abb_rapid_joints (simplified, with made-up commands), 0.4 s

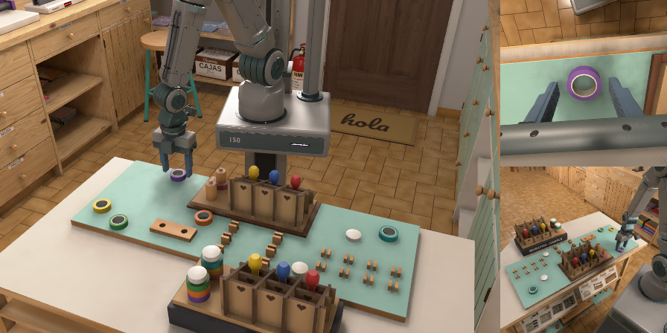R joints 29 25 -6 135 8 20 -29, 347 -201 844, 0 0 -100, 23 97 0, 63. Torso joints 506. Base. Camera 1424 162 1592, -83 -12 -55, -14 99 0
MoveAbsJ [29.2,25.3,-6.3,135.1,7.6,19.8,-28.8], v10, fine, tool0;
g_MoveTo 63.0;
Set_torso [506.3];
Set_base [0.0,0.0,0.0];

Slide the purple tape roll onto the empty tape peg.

MoveAbsJ [29.8,27.0,-5.7,135.2,8.1,17.9,-29.2], v30, fine, tool0;
